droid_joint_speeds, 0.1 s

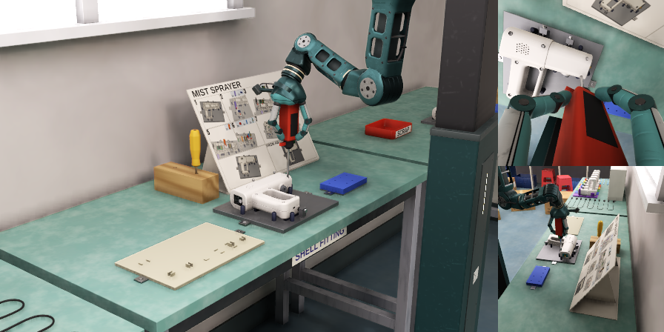R joints 19 -2 114 41 -106 105, 369 -30 186, 0 -2 -100, -34 -94 2, 38, tips 0 -22 150, 26 15 152, -25 15 152. Torso joints 819. Base. Camera -481 1585 674, 49 -82 -30, -86 -52 0

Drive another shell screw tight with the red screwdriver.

[0.00, 0.02, 0.15, 0.03, -0.12, 0.11, 0.84, 0.000, 0.000, 0.000, 0.000, 0.000, 0.000, 0.000, 0.000, 0.000, 0.002, 0.000, 0.000, 0.00]
